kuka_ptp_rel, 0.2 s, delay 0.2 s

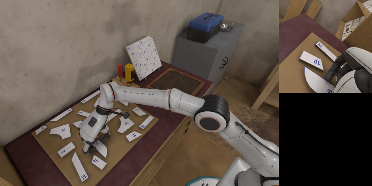R joints -23 50 54 15 81 -108, 675 403 12, 0 0 -100, -9 100 0, 18, tips 24 38 155, 24 93 157, 9 62 95, -14 58 85, -30 58 76. Torso joints 408. Base. Camera 240 537 744, 54 -51 -67, -68 -74 1

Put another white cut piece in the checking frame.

PTP_REL {A1 0.29, A2 -1.43, A3 -0.16, A4 -0.86, A5 1.12, A6 1.23}
GRIP(3.4)
SET_middle({middle_x 0.0, middle_y 1.0, middle_z -1.5})
SET_ring({ring_x 0.2, ring_y 0.9, ring_z -0.9})
SET_little({little_x -0.4, little_y 0.6, little_z -1.0})
